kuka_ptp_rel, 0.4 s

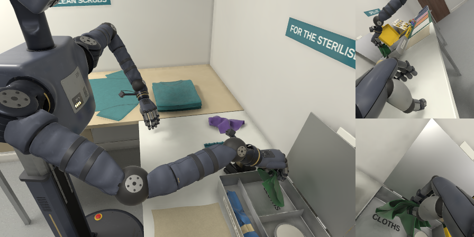R joints 59 13 -57 55 23 -37 34, 785 -75 1004, 37 9 -93, 90 21 38, 1, tips 15 34 126, 21 49 125, 4 51 127, -13 47 122, -28 49 109. L joints 64 95 -121 118 0 24 39, 277 296 918, 16 -30 -94, -44 83 -34, 57, tips 15 -11 125, 21 -83 125, 4 -83 126, -13 -83 122, -28 -86 109. Torso joints 812. Base. Camera 496 -663 1611, -6 83 -56, 100 6 -1

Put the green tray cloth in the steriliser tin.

R: PTP_REL {A1 0.03, A2 -1.67, A3 -0.22, A4 -4.86, A5 0.46, A6 3.44, A7 -1.25}
R: GRIP(0.0)
L: GRIP(57.5)
